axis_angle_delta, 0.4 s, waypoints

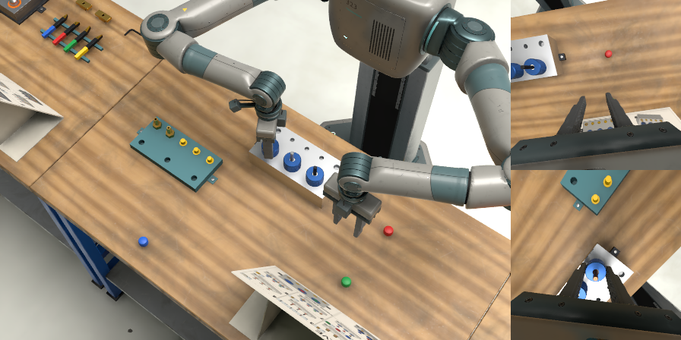R 453 -81 91, 0 0 -100, -87 -50 0, 47. L 553 239 162, 0 0 -100, 0 100 0, 48. Base. Camera 1227 569 1701, -37 -34 -86, -62 78 -4

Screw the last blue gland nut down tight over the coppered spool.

right position: -0.1 0.1 -0.1; rotation: 0.00 0.00 1.00 53.3; gripper: 6.2
left position: 0.0 0.0 0.0
base: 0.0 0.0 0.0
